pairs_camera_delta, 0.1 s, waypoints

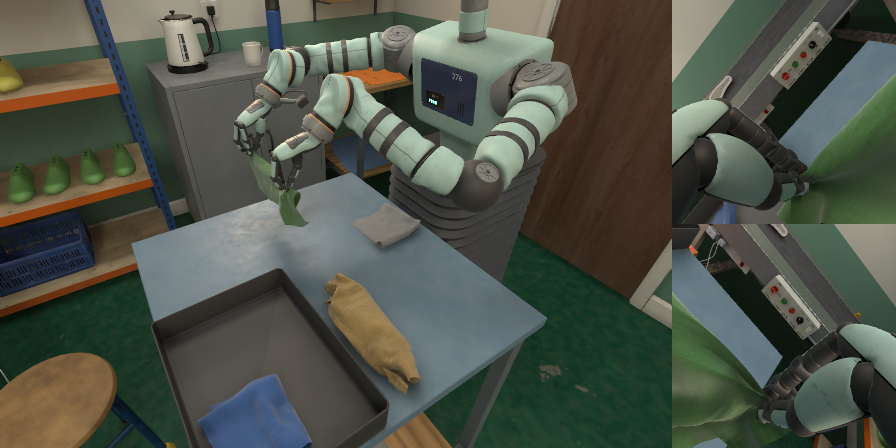R -201 -174 884, -10 84 54, -80 25 -55, 0, tips 13 31 105, 18 42 106, 3 44 106. L -101 -78 754, -12 82 55, 88 -17 44, 0, tips 14 -33 105, 18 -44 106, 5 -41 104. Base. Camera 576, -1 -80 -60

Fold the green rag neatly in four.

R: position x=+0 y=+0 z=+0 rotation rx=+0.1 ry=+0.0 rz=+0.0 grip=+1 thumb thumb_x=+3 thumb_y=+29 thumb_z=-14 index index_x=-3 index_y=-19 index_z=-9 middle middle_x=+1 middle_y=-10 middle_z=-5 | L: position x=-1 y=+2 z=+0 rotation rx=+0.1 ry=+0.0 rz=-0.1 thumb thumb_x=+2 thumb_y=-28 thumb_z=-14 index index_x=-2 index_y=+20 index_z=-10 middle middle_x=-1 middle_y=+7 middle_z=-3 | base forward=+0 left=-1 turn_left=+0.0
